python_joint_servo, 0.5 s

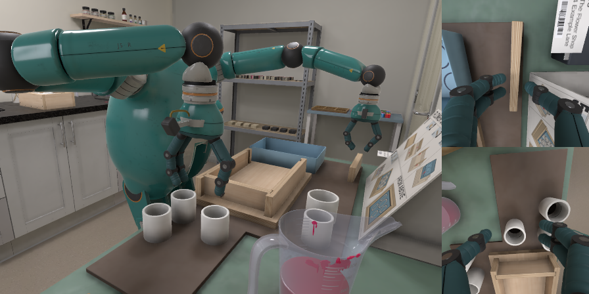R joints 47 91 -28 113 97 -96 -141, 375 -396 1008, -1 0 -100, -100 4 1, 71, tips 0 -45 145, 12 43 146, -12 43 146. L joints 107 43 -113 50 -55 74 16, 617 245 962, 0 0 -100, 100 -8 0, 28, tips 0 23 145, 12 -22 146, -12 -22 147. Torso joints 481. Base. Camera 631 -789 1214, -46 84 -28, 88 48 3
right.servo_j([0.824, 1.588, -0.491, 1.972, 1.701, -1.681, -2.469])
right.gripper.move(0.071)
right.move_thumb(0.000, -0.045, 0.145)
right.move_index(0.012, 0.043, 0.146)
right.move_middle(-0.012, 0.043, 0.146)
left.servo_j([1.865, 0.746, -1.972, 0.867, -0.962, 1.299, 0.271])
left.gripper.move(0.028)
left.move_thumb(0.000, 0.023, 0.145)
left.move_index(0.012, -0.022, 0.146)
left.move_middle(-0.012, -0.022, 0.147)
torso.move(0.481)
base.move(0.000, 0.000, 0.000)

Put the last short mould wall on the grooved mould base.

right.move_thumb(0.000, -0.045, 0.146)
right.move_index(0.012, 0.044, 0.146)
right.move_middle(-0.012, 0.044, 0.146)
left.servo_j([1.789, 0.717, -1.972, 0.856, -0.981, 1.228, 0.273])
left.move_thumb(0.000, 0.022, 0.145)
left.move_index(0.012, -0.021, 0.146)
left.move_middle(-0.012, -0.021, 0.146)
